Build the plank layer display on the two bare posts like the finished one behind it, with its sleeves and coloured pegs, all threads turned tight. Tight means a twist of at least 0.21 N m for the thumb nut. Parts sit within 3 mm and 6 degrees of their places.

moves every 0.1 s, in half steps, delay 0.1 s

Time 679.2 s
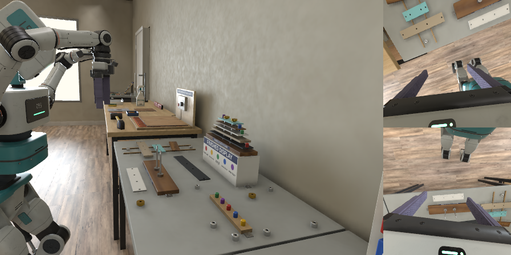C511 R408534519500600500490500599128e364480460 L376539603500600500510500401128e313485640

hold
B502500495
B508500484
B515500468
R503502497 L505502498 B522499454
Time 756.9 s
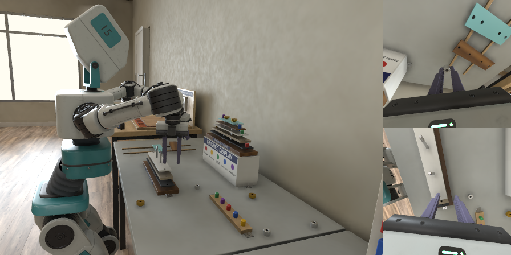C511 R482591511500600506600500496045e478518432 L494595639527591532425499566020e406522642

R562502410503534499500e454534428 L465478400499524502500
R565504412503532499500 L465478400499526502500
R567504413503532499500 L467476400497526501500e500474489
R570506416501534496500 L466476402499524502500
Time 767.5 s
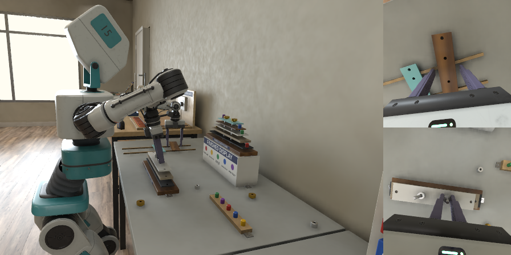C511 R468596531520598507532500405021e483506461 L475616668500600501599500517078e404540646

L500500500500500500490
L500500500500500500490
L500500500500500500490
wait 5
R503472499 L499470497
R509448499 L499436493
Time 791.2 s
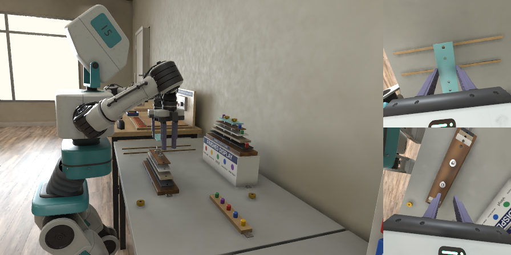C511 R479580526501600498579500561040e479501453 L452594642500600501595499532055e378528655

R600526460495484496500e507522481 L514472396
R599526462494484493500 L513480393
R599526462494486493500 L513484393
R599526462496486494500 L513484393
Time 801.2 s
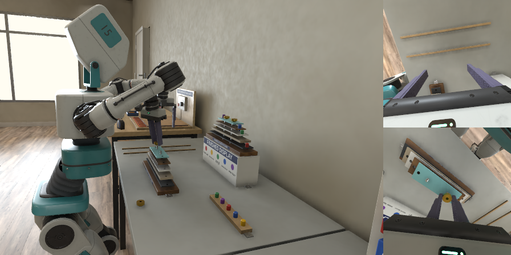C511 R461581550513598515425500566029e480500471 L458576628500600500595500532128e387520650

hold
hold
hold
R500502500
R500504500500500500511
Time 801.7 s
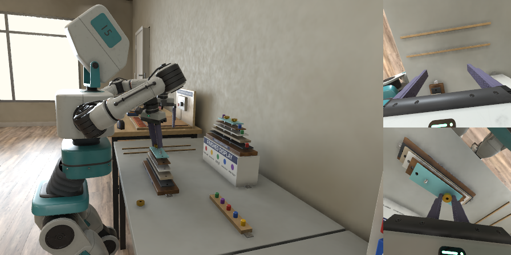C511 R461584550513598515425500566029e481501472 L458576628500600500595500532128e387520650

hold
R500502500
hold
hold
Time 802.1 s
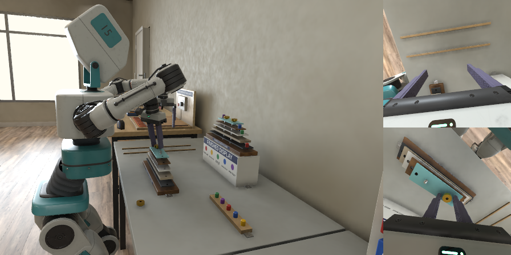C511 R461584550513598515425500566040e481502472 L458576628500600500595500532128e387520650

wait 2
R499502497491500507500
R499504497483500515500
R498504499480500518500
R496504499481500516500
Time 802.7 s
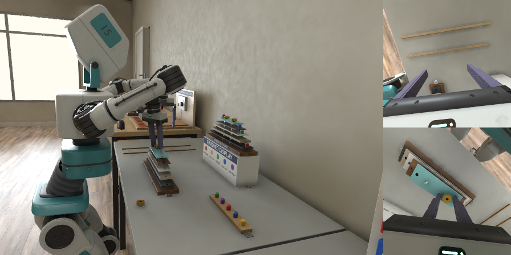C511 R461585550508599509425500566040e482503474 L458576628500600500595500532128e387520650

R490502503487500510500
R487500506
R483500493
R474500483
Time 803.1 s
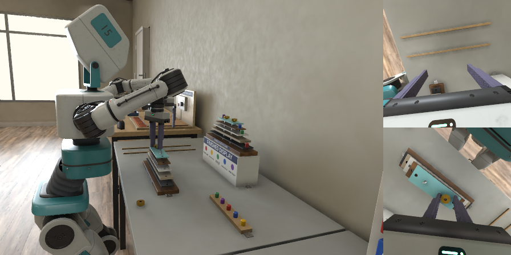C511 R460585550500600499425500566041e482505480 L458576628500600500595500532128e387520650

R466500489e493488497
R462500504
R464500520
R472498532 L499500502
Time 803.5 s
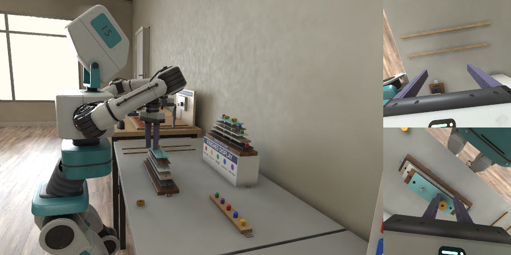C511 R454586547500600499425501566041e481503480 L458576627500600500595500532128e388520650

R490498535
R507498537
R522500537
R530500532
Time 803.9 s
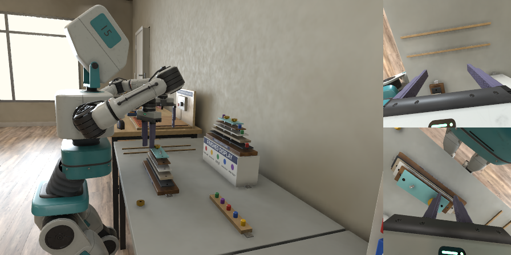C511 R450586554499600499425500566039e480504487 L458576627500600500595500532128e387520650

R533500524
R537498515
R539498498
R538498481e506496474
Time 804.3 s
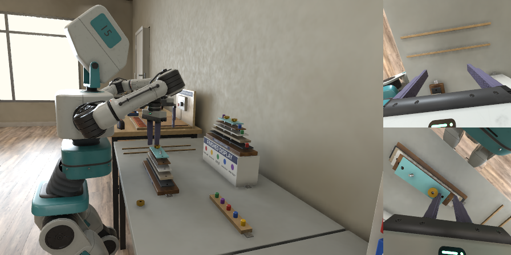C511 R456586560499600500425499566039e480506489 L458576628500600500595500532128e387520650

R526498467e506494468
R513498462e505494465
R493498458
R474498462
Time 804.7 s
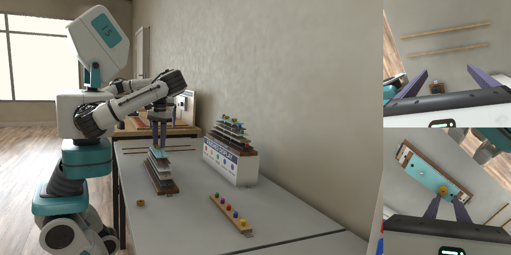C511 R463586555500600501425500566041e482506483 L458577628500600500595500532128e387520650

R469498470
R468498477
R464500488
R461500502
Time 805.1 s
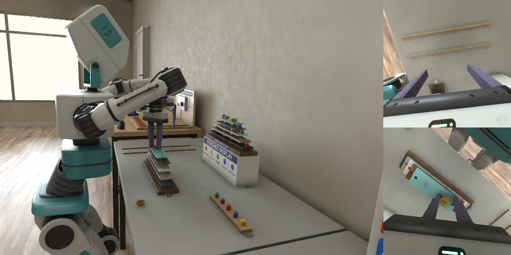C511 R458586548501600500425501566042e482504479 L458576627500600500595500532128e387520650

R462498519
R472498532
R490500535
R507500537e494500526
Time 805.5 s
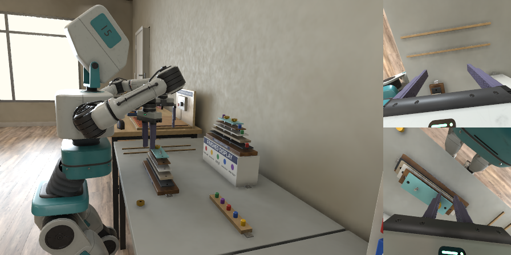C511 R450585550500600499425501566041e480503484 L458576628500600500595500532128e387520650

R522500537e496502520
R530500532e499506513
R534500522e501508507
R535500514e504506501
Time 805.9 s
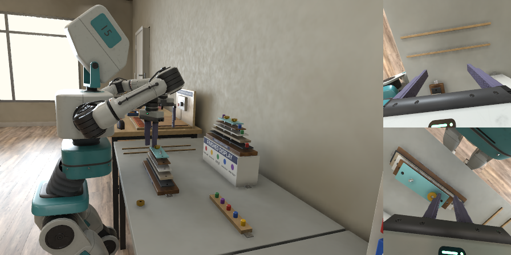C511 R453585558499600499425500566039e479504489 L458576628500600500595500532128e387520650

R538500498
R536500480
R526500467
R513500462
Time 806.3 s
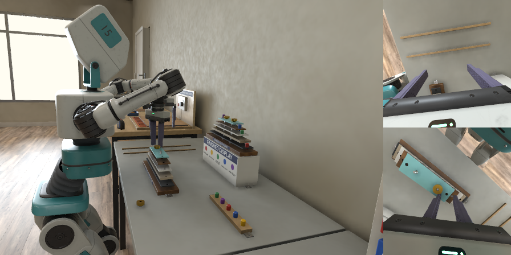C511 R460585559499600500425499566039e481506487 L458576628500600500595500532128e387520650

R493500458
R474500462
R467498470
R469498475
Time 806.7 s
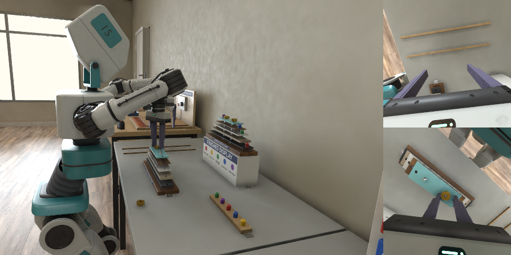C511 R461586551500600500425500566041e482505480 L458576627500600500595500532128e387520650

R466500489
R461500502
R460500519e489488523
R471498534
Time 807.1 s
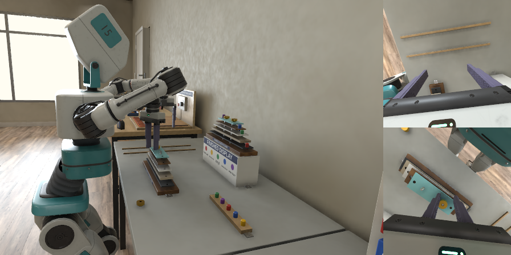C511 R454586547500600499425501567041e481504480 L458576627500600500595500532128e387520650

R490498537
R507498537
R523498535
R530498532
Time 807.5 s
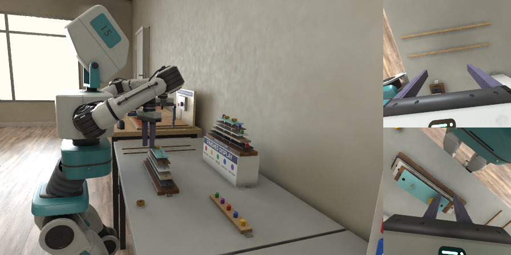C511 R450586554499600499425500566039e479503487 L458576628500600500595500532128e387520650

R534500533
R541502532
R556502494
R559500455e517502440
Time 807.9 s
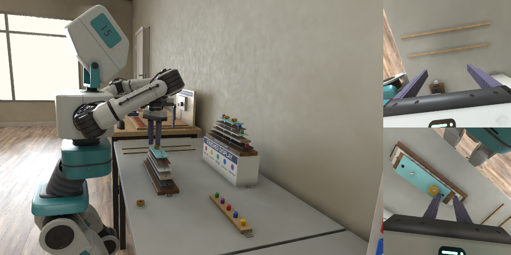C511 R457585561499600499425500566040e480506491 L458576628500600500595500532128e387520650

R521500442e512492438
R480502449e504490457
R475502471e500492478
hold
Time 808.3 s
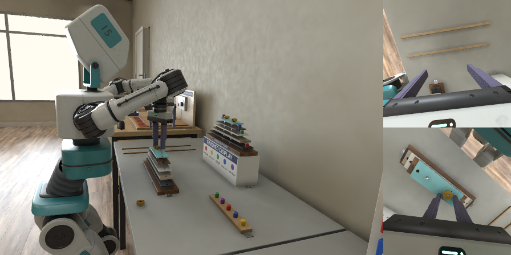C511 R462586550500600500425500566040e482505479 L458576627500600500595500532128e387520650

hold
R500500500500500500460
hold
hold
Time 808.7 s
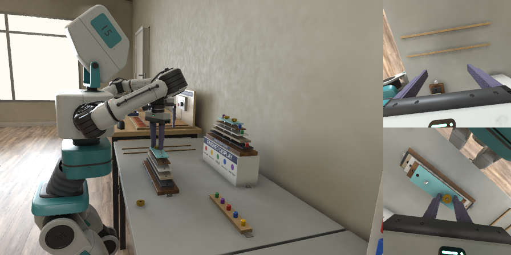C511 R461586549500600500425500566040e482505478 L458576628500600500595500532128e387520650

hold
hold
hold
R500500500500506500500
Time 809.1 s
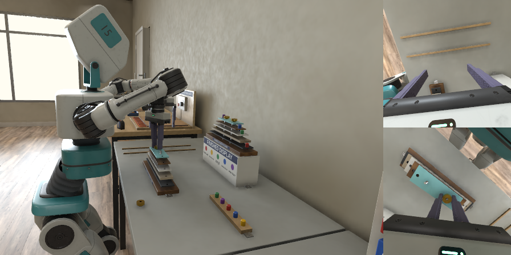C511 R461586549500600500425500566028e482505478 L458576628500600500595500532128e387520650

R500500500500536500500
R500500500500568500500
R500500500500582500500e486476503
R500500500500586500500
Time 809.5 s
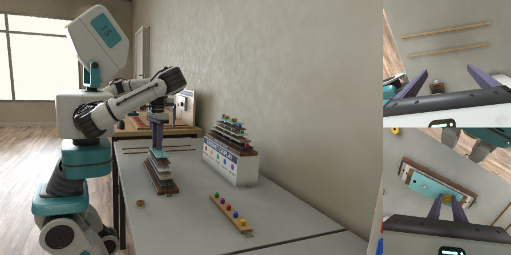C511 R461586549500600500445500584028e481503479 L458576628500600500595500532128e387520650

R500500500500586500500e481474503
R500500500500586500500
R500500500500586500500
R500500500500580500500e481474503
